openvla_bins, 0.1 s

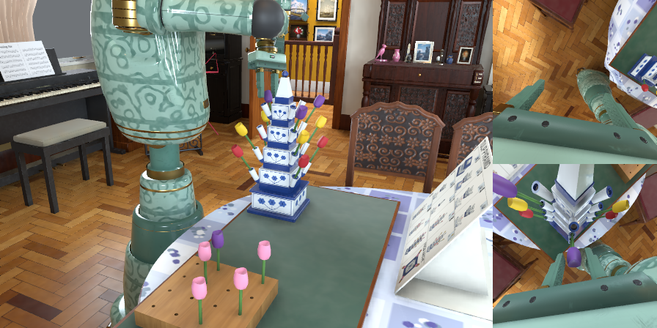R 64 -210 1243, 1 100 4, -83 3 -56, 39. L 125 -409 1541, -1 94 34, -15 34 -93, 110. Base. Camera 568, 1 -94 -34

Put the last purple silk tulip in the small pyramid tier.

126 121 128 128 128 128 90 128 128 128 128 128 128 255 128 128 128
